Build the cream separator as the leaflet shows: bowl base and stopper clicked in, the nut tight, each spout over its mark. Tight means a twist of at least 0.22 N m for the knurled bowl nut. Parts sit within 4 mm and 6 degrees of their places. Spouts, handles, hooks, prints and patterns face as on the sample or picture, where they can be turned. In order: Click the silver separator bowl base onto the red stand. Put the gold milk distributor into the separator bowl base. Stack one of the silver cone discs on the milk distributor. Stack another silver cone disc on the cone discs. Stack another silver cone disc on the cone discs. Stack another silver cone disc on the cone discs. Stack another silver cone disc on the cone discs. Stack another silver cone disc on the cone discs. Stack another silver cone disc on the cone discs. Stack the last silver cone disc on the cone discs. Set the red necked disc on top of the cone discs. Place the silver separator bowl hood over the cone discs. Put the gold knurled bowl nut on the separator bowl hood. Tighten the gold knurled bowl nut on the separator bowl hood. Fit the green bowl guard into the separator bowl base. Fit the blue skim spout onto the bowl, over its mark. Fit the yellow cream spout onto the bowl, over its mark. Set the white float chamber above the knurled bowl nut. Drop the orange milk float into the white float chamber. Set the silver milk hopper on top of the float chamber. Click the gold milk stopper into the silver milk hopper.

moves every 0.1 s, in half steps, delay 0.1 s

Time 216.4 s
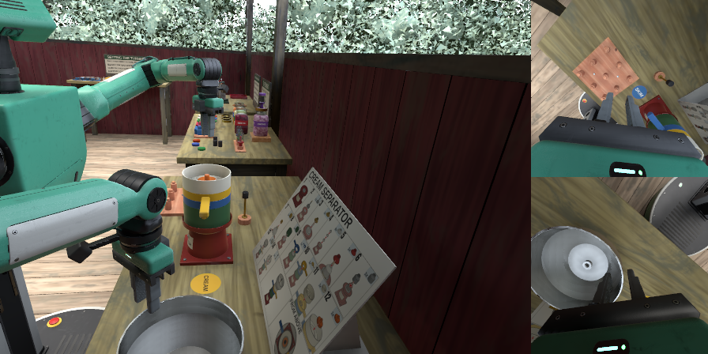C522 R453613361500600500419500558029e413542278 L454572518500600500576500435024e385527580

R493532508
R497544504
R498544501
R498534501
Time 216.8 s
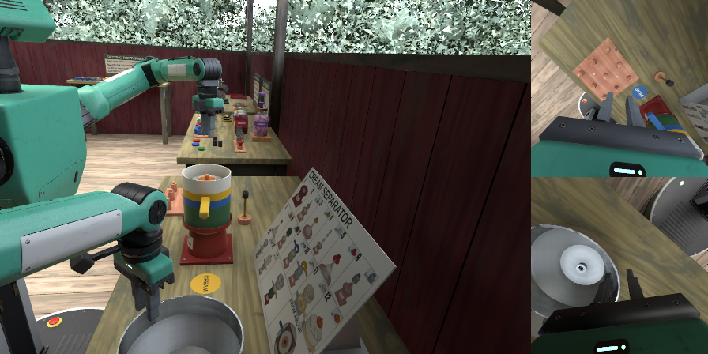C522 R452621362499600500419500558026e416544279 L454572518500600500576500435024e385527580

R498520501
R497512499
hold
hold
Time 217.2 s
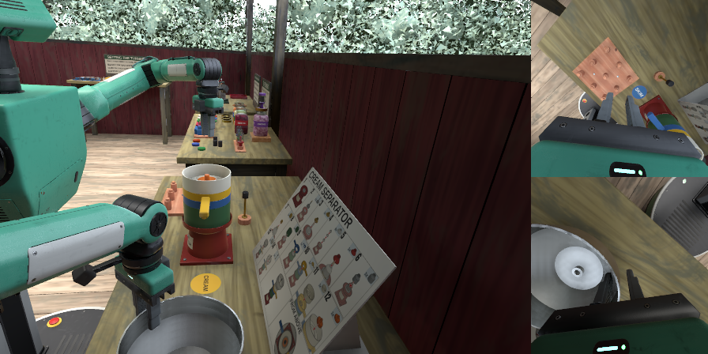C522 R452624362500600500419500558026e416545280 L454572518500600500576500435024e385527580

hold
R498500501499500498474
hold
R498498501500500500500
hold
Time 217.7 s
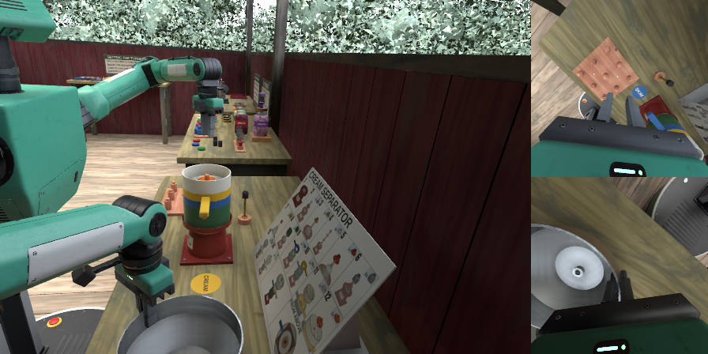C522 R452624362500600500419500558002e416545280 L454572518500600500576500435024e385527580

hold
hold
R499482498
R499464498e496484502
R498432501499492498500
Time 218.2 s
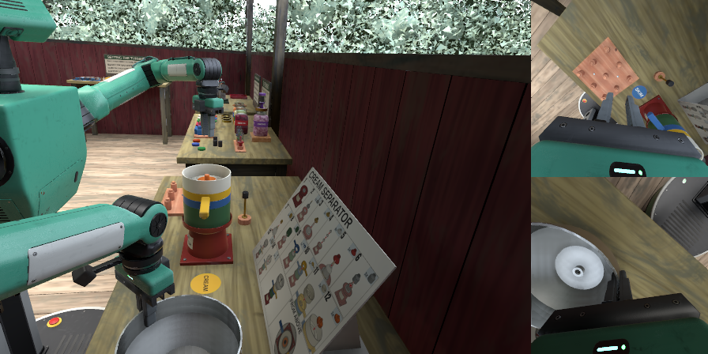C522 R452621362500600501419499559002e415544279 L454572518500600500576500435024e385527580

R498406505499482498500
R497398508499472498500
R497404508499466498500
R498416510500462500500e503466510
